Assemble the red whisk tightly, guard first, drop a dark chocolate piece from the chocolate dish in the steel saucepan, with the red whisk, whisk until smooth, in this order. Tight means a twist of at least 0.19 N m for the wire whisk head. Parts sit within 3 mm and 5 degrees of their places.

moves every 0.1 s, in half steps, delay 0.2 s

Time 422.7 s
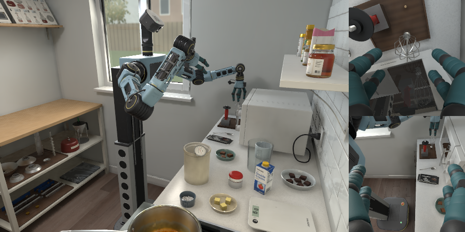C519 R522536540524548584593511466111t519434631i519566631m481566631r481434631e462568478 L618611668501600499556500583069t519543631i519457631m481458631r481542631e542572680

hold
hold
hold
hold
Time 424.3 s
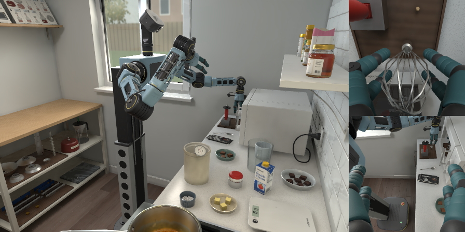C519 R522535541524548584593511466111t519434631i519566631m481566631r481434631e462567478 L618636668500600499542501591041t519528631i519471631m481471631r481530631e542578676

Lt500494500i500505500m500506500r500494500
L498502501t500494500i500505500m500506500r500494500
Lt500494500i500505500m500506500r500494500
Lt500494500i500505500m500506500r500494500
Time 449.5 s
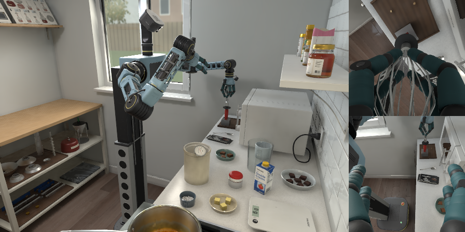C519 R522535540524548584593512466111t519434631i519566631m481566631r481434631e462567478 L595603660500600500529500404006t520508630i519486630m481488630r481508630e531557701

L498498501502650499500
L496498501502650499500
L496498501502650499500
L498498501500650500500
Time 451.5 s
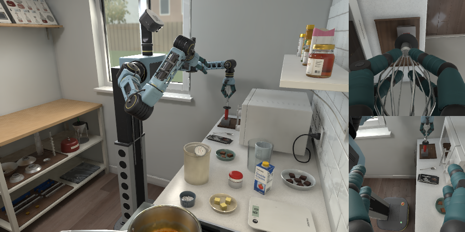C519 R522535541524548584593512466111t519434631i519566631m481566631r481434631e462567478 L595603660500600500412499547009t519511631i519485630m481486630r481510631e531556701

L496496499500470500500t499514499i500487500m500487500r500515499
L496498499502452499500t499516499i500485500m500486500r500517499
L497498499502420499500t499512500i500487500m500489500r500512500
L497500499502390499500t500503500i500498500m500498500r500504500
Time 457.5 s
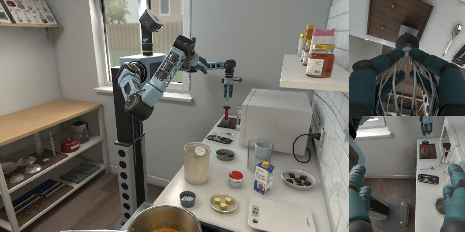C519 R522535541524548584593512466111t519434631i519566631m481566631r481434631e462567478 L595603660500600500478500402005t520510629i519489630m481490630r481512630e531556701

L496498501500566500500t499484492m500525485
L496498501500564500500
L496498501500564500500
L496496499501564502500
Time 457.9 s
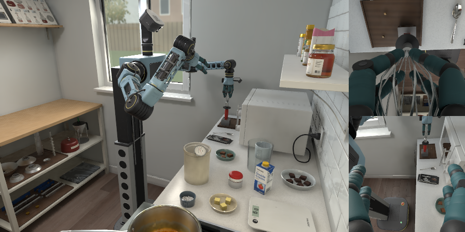C519 R522535541524548584593512466111t519434631i519566631m481566631r481434631e462567478 L595603660500600500446500416005t520510629i519489630m481490630r481512630e530556701

L496496499501566502500
L497496499500566500500
L498498501500566500500
L496498501500564500500
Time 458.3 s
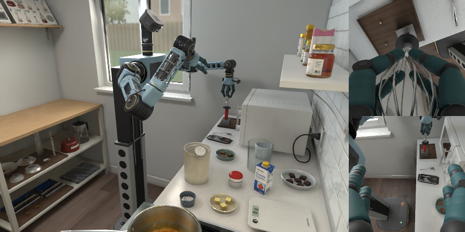C519 R522535541524548584593512466111t519434631i519566631m481566631r481434631e462567478 L595603660500600500418500443005t520510629i519489630m481490630r481512630e531556701

L496498501500564500500
L496496499500564500500
L496496499500566500500
L496496499501564502500
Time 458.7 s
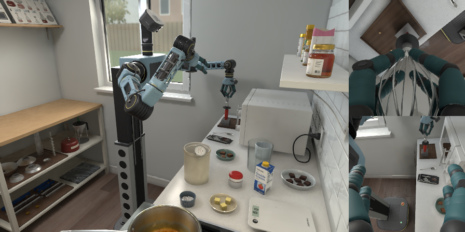C519 R522535540524548584593512466111t519434631i519566631m481566631r481434631e462567478 L595603660500600500405500470005t520510629i519489630m481490630r481512630e530556701

L496496501501554502500
L496498499500540500500
L496498499500530500500
L496498499500492500500t498485493i501529482m501524486r501471482
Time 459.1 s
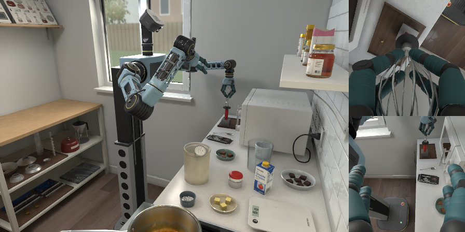C519 R522535541524548584593512466111t519434631i519566631m481566631r481434631e462567478 L595603660500600500400500499005t520510629i519489630m481490630r481512630e531555701

hold
hold
hold
hold
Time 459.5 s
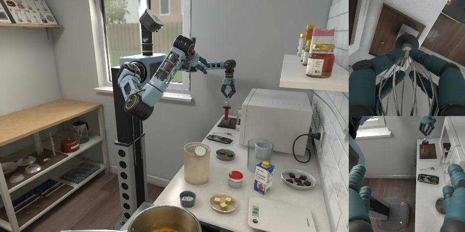C519 R522535541524548584593512466111t519434631i519566631m481566631r481434631e462567478 L595603660500600500400500496005t519510629i519489630m481490630r481511630e530555701

L496498499500508500500
L496498499500516500500
L496498501500522500500
L496498501500524500500
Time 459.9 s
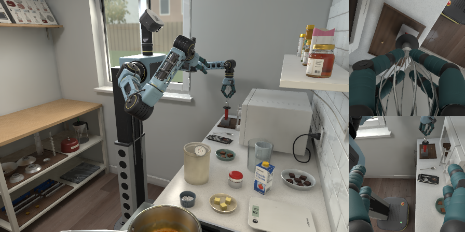C519 R522535541524548584593512466111t519434631i519566631m481566631r481434631e462567478 L595603660500600500400500500005t519510629i519489630m481490630r481511630e530555701

L496498501500526500500
L496498499500498500500
hold
hold
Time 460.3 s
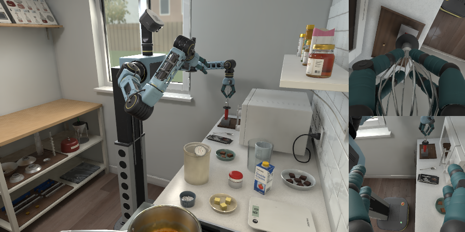C519 R522535540524548584593512466111t519434631i519566631m481566631r481434631e462567478 L595603660500600500400500509005t519510629i519489630m481490630r481511630e530555702

hold
hold
Lt499488495i501523488m501519491r501477488
Lt500496499i500508497m500507498r500492497
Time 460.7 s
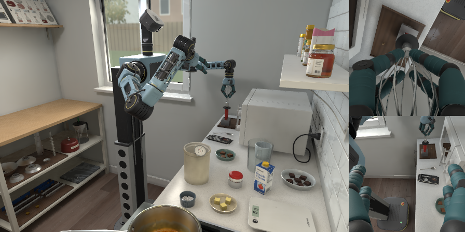C519 R522535541524548584593512466111t519434631i519566631m481566631r481434631e462567478 L595603660500600500400500503005t519510629i519489630m481490630r481511630e530555702

Lt500501500i500499500m500499500r500501500
Lt500503500i500497500m500497500r500503500
Lt500504499i500496499m500496499r500505499
L498500501t500518500i500482499m500483499r500518499
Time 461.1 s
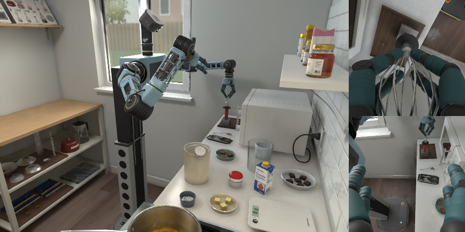C519 R522535541524548584593511466111t519434631i519566631m481566631r481434631e462567478 L595603660500600500400500503012t519514630i519486631m481486631r481514631e530555701

Lt499531500i500470499m500470499r500528500
Li500476500m500470498r500522500
Lt500512500i500487500m500485500r500513500
Lt500500501i500497500m500497500r500504500
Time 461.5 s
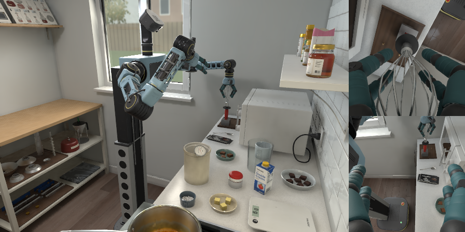C519 R522535540524548584593512466111t519434631i519566631m481566631r481434631e462567478 L595603660500600500400500503059t518539630i519464631m481463630r481535631e531555701

L498498501499498498500
L497478503493496492500m500503501
L495452506486494481500t500499500
L490414509473490467500
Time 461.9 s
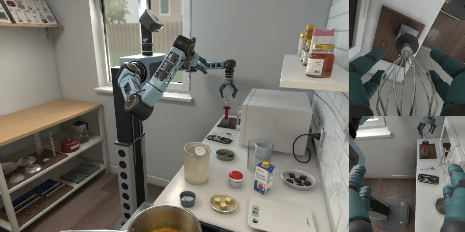C519 R522536540524548584593512466111t519434631i519566631m481566631r481434631e462567478 L595602660501600499400501503063t519540631i519460631m481460630r481539631e530555702

L483384512460484454500
L467370515444476442500e336318558
L451376518431464434500e294330540
L431426526421450437500
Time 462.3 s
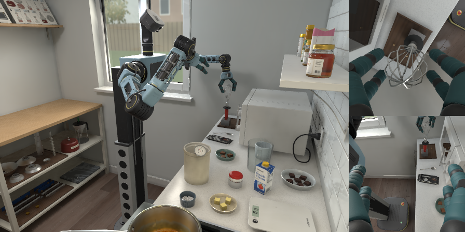C519 R522535541524548584593512466111t519434631i519566631m481566631r481434631e462567478 L594588661522596483403522494062t519539631i519460631m481461631r481539631e516537711

L420486532417438444500
L422554533425434461500
L435602527435436474500
L453632517446444488500
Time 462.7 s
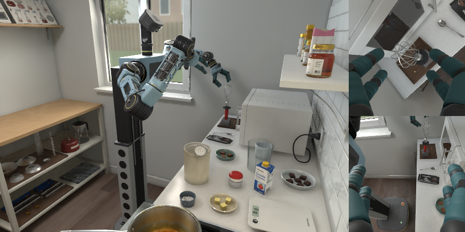C519 R521535540524548584593511466111t519434631i519566631m481566631r481434631e462567478 L583583665560569460422540451062t519539631i519461631m481461631r481539631e485520713

L466648511453450492500e579478492
L477654505458454492500e611522507
L485660507458454488500
L495662504456452480500
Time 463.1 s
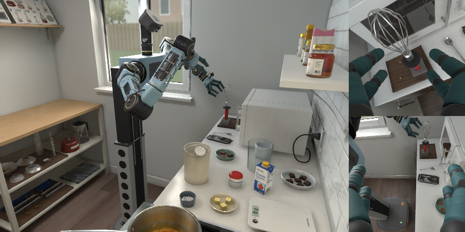C519 R522536540524548584593512466111t519434631i519566631m481566631r481434631e462567478 L579602666573557461438528427062t519539631i519461631m481461631r481539631e490518712

L501662497451450470500
L508648485448454454500
L511624476446458442500
L507588470453468439500
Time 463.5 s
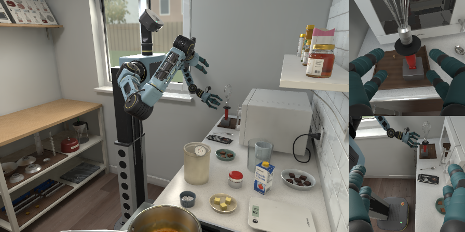C519 R522535541525548584593511466111t519434631i519566631m481566631r481434631e462567478 L581629666590532471466512407062t519539631i519461631m481461631r481539631e510540713

L503552470465476448500
L497526478478486465500
hold
L498502492495496491500
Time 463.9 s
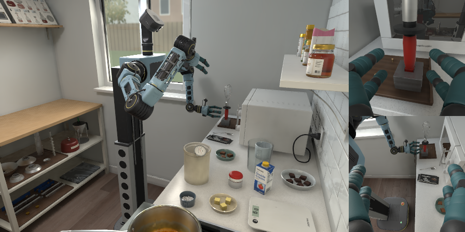C519 R522536540524548584593512466111t519434631i519566631m481566631r481434631e462567478 L582637663598504479479501402062t519539631i519461631m481461631r481539631e523564704

L499500496
hold
hold
L511500496t500495500i500506500m500505500r500495500
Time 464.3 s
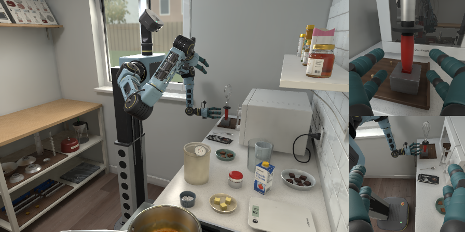C519 R522535541524548584593512466111t519434631i519566631m481566631r481434631e462567478 L582637662598500480480500402062t519539631i519461631m481461631r481539631e524567703

L525498494
L537498490t500495500m500505500r500495500
L544498488t500495500i500505500m500505500r500495500
L543500491t500495500i500505500m500505500r500495500
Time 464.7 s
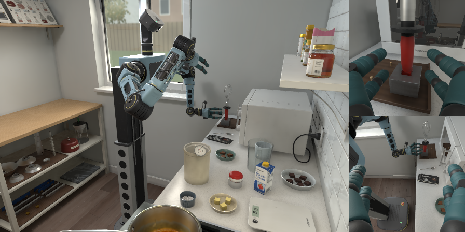C519 R522535540524548584593511466111t519434631i519566631m481566631r481434631e462567478 L585637662598500480480500402053t519535631i519465631m481465631r481535631e525567702

L539498492t500495500m500505500r500495500
L531498492t500495500i500505500m500505500r500495500
L521498493t500495500i500504500m500505500r500495500
Lt500495500i500504500m500505500r500495500
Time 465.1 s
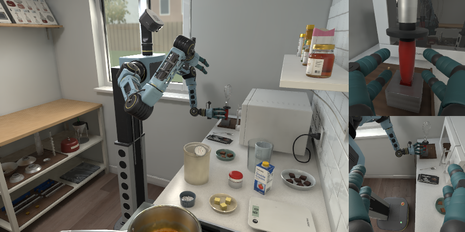C519 R522535540524548584593512466111t519434631i519566631m481566631r481434631e462567478 L592637660598500480480500402043t519529631i519470631m481470631r481530631e526568701

Lt500495500i500504500m500505500r500495500
Lt500495500i500504500m500505500r500495500
Lt500495500i500504500m500505500r500495500
Lt500495500i500504500m500505500r500495500
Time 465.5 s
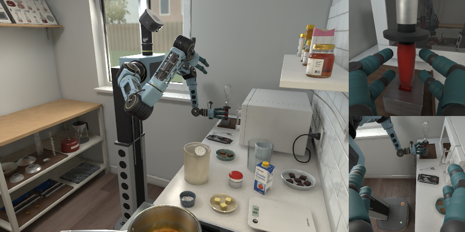C519 R522535540524548584593512466111t519434631i519566631m481566631r481434631e462567478 L593637660598500480480500402032t519523631i519474631m481476631r481525631e526568700

Lt500495500i500504500m500505500r500495500
Lt500495500i500504500m500505500r500495500
Lt500500499i500504500m500501500r500495500
L500500500t500501499i500499500r500495500
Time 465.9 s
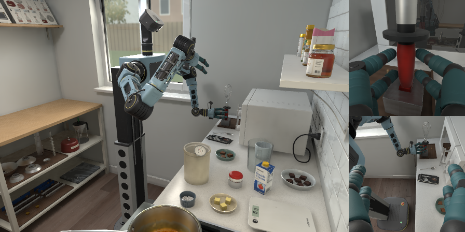C519 R522535540524548584593512466111t519434631i519566631m481566631r481434631e462567478 L593637660598500480480500402023t519518632i519479631m481480632r481519631e526568700

Lt500493498i500508498m500510497r500492498
Lt500480492i500525489m500528487r500475488
Lt500471486i500540477m500541475r500461475
Lt500470483i500542472m500544470r500458470
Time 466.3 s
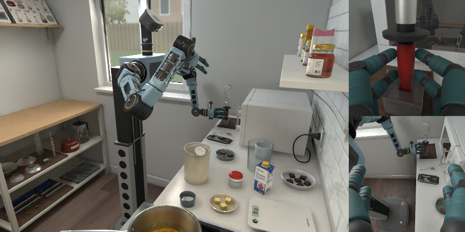C519 R522535540524548584593511466111t519434631i519566631m481566631r481434631e462567478 L594637660598500480480500402020t519516630i519480630m481481631r481516631e526568700

Li500542473r500459471
hold
hold
L497480503
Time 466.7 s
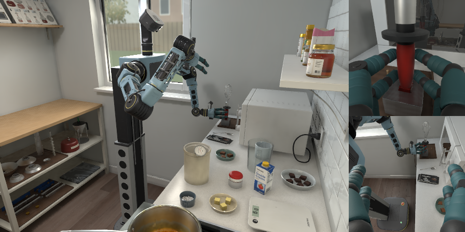C519 R522535540524548584593512466111t519434631i519566631m481566631r481434631e462567478 L594637660598500480480500402019t519516630i519481630m481482631r481516631e526568700

L497460503
L497440503
L496430501
L498422501
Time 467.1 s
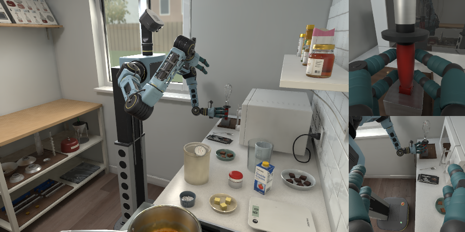C519 R522536540524548584593512466111t519434631i519566631m481566631r481434631e462567478 L594632660598500481481500402019t519516630i519481630m481482631r481516631e525565702

L503412497
L511394494
L518374490
L522358489
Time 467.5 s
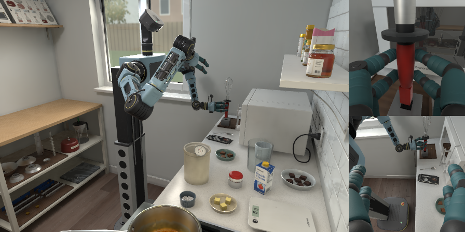C519 R522535541524548584593512466111t519434631i519566631m481566631r481434631e462567478 L594621660598501481481500402018t519516630i519481630m481482631r481516631e522556707

L523350486
L523350486
L521356487e441440521
L515380489e447456517
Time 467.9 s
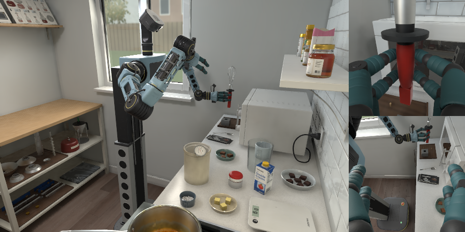C519 R522535541524548584593512466111t519434631i519566631m481566631r481434631e462567478 L598599658598501481481500402018t519516630i519481630m481482631r481516631e514544712

L512406490
L506440494499502498500
hold
hold
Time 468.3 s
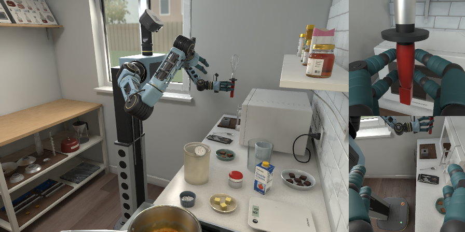C519 R522535541524548584593512466111t519434631i519566631m481566631r481434631e462567478 L601583657598501480480500402018t519516630i519481630m481482631r481516631e507538714

hold
hold
hold
B500500502
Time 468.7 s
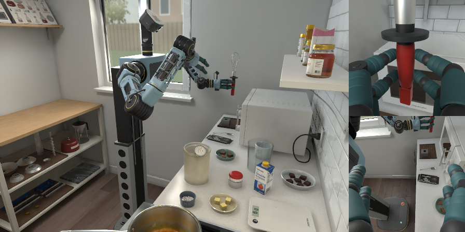C519 R522535541524548584593512466111t519434631i519566631m481566631r481434631e462567478 L601582657598500480480500402018t519516630i519481630m481482631r481516631e506537714

B499498507
B498496514
B497495523
B496493531
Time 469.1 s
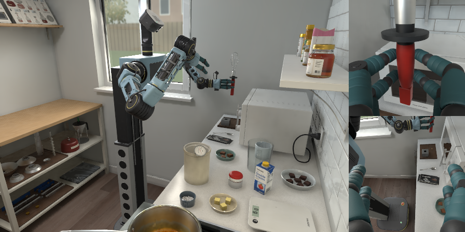C519 R523536542523548584594512468111t519434631i519566631m481566631r481434631e464567478 L600582659598500482482500402018t519516630i519481630m481482631r481516631e503537715

B495491538
B495489545
B494487552
B493486559
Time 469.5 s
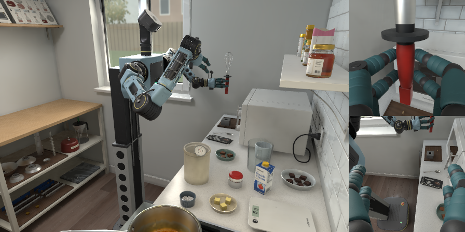C519 R525535547514548586597512478111t519434631i519566631m481566631r481434631e473567478 L590582672600500492492500400018t519516630i519481630m481482631r481516631e488537717

B493485564
B493483570
B492482574
B491481578
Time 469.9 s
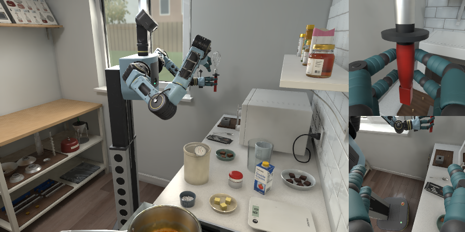C519 R529535557498548587599512496111t519434631i519566631m481566631r481434631e490567480 L569582692599500510510500401018t519516630i519481630m481482631r481516631e461537718

B491480581
B490479585
B490479587
B490479587
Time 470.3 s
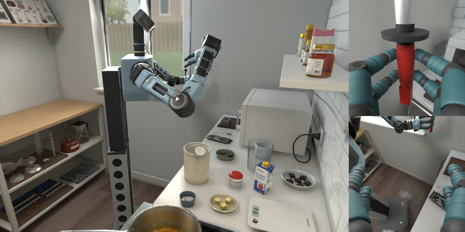C519 R530535571477548585597512519111t519434631i519566631m481566631r481434631e511567486 L539582711594500533533500406018t519516630i519481630m481482631r481516631e427537711

B491479587
B491479587
B491479587
B491479585
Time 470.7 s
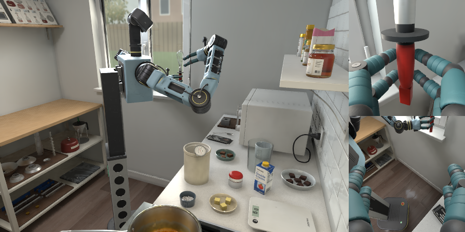C519 R529535585457548576589512543111t519434631i519566631m481566631r481434631e531567499 L501582723583500556556500417018t519516630i519481630m481482631r481516631e394537696

B491480582
B491481578
B491482574
B492483569
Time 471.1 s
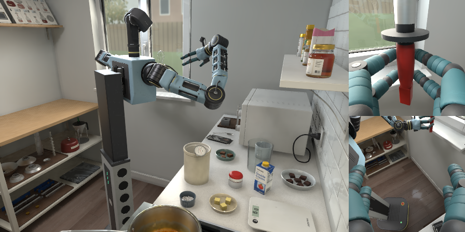C519 R523535599438548562575512565111t519434631i519566631m481566631r481434631e547567515 L460582725565500576576500435018t519516630i519481630m481482631r481516631e366537673

B493485564
L500498497 B494486559
B494487553
B494489546
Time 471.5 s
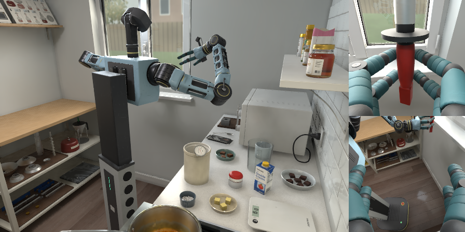C519 R518535607429548551563512577111t519434631i519566631m481566631r481434631e556567530 L435582721552500585585500448018t519516630i519481630m481482631r481516631e349537651

Li500542472r500460472 B495491538
B496493531
B497495523
B498497515
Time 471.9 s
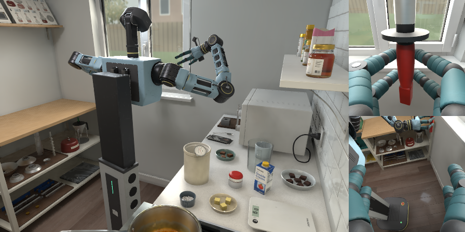C519 R513535612423548542553511584111t519434631i519566631m481566631r481434631e560567540 L417582715541500591591500459018t519516630i519481630m481482631r481516631e340537636

B500498507
B501493502
B503482500
B505473500
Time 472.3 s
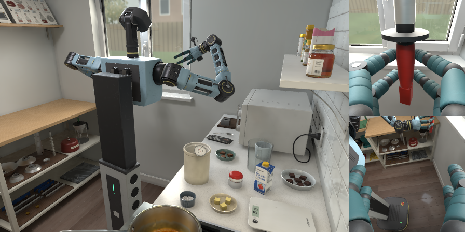C519 R512535614423549541552512585111t519434631i519566631m481566631r481434631e561567542 L414582715539500592592500461018t519516630i519481630m481482631r481516631e339537632

B505475500
hold
hold
hold
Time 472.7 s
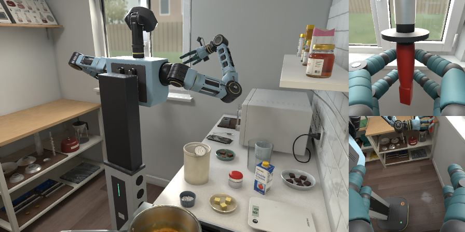C519 R524536608422548541552512585111t519434631i519566631m481566631r481434631e570567538 L425581709539500592592501461018t519516630i519481630m481482631r481516631e347537629

hold
hold
hold
hold
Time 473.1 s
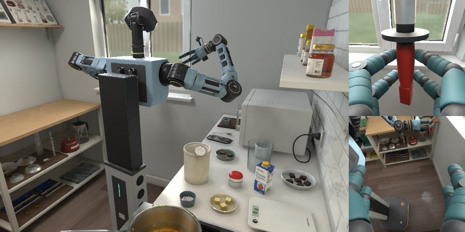C519 R518535611423549540552511585111t519434631i519566631m481566631r481434631e569567539 L421583711539500592592499461018t519516630i519481630m481482631r481516631e347537629

hold
hold
hold
R505506497496514505500t500507500i500493500m500493500r500507500
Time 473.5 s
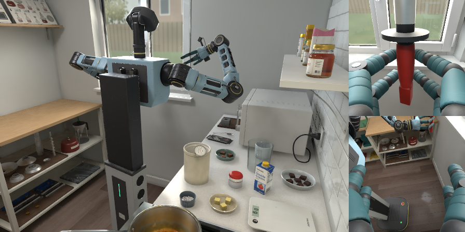C519 R521536609422548541552512585111t519434631i519566631m481566631r481434631e569567539 L423582710539500592592500461018t519516630i519481630m481482631r481516631e347537629

R527514492491532509500t500512500i500488500m500488500r500512500
R558528486486558517500t500512500
R584538479482580521500t500511499i500489499m500489499r500511499
R609550474477596524500t500511500i500489500m500489500r500511500e474504338
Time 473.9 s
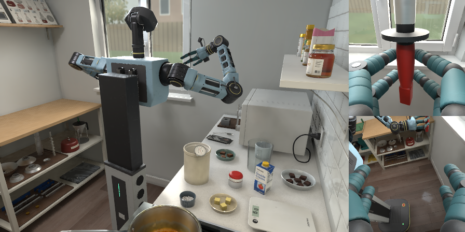C519 R525538610428546552565519573093t519446631i519555631m481555631r481445631e569568532 L422582711539500592592500461018t519516630i519481630m481482631r481516631e347537629

R626558471474604523500t500511500i500489500m500489500r500511500e460512353
R639564466474606519500t500505500i500489500m500489500r500511500e450530386
R647566460473604517500t500505500i500496500m500496500r500504500
R651566446475600516500t500503500i500496500m500496500r500504500
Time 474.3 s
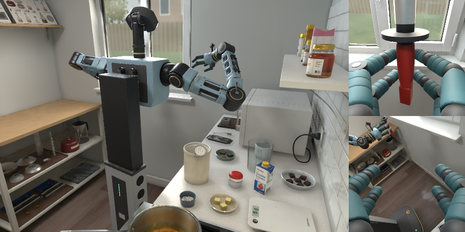C519 R543545606453546575588534533071t519457631i519544631m481544631r481456631e564571509 L423582710539500592592500461018t519516630i519481630m481482631r481516631e347537629

R650564433475598516500t500508500i500491500m500491500r500509500
R650564419476596514500t500502500i500498500m500498500r500502500
R647564410476594514500t500508499i500488499m500488499r500512499
R638564398476592514500t500498500i500502500m500502500r500498500
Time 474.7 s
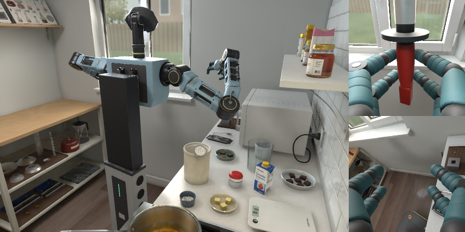C519 R569557597495555583587544476059t519462631i519538631m481538631r481462631e556579500 L423582711539500592592500461018t519516630i519481630m481482631r481516631e347537629

R628562388478588514500
R620562379478586514500
R615562373478584514500
R605562364480584513500
